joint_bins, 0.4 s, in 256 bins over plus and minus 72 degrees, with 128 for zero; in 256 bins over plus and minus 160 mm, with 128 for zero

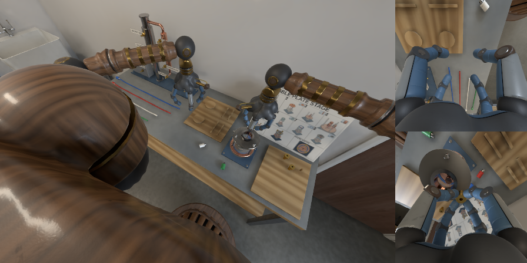R joints 14 88 -94 98 87 -87 83, 616 94 1024, 0 -1 -100, 100 2 0, 22, tips 0 -21 177, 21 0 178, 0 21 178, -21 0 178. L joints 82 84 -89 122 85 -94 89, 534 449 1049, 0 0 -100, -64 -76 0, 84, tips 0 52 179, 52 0 179, 0 -52 179, -52 0 179. Torso joints 377. Camera 94 48 1610, 45 35 -82, 61 -79 0

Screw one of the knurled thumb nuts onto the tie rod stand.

128 127 129 128 127 128 202 9 128 128 128 128 128 128 128 128 128 128 128 128 128 128 128 128 128 128 128 110 128 128 128 128 128 128 128 128 128 128 128 128 127
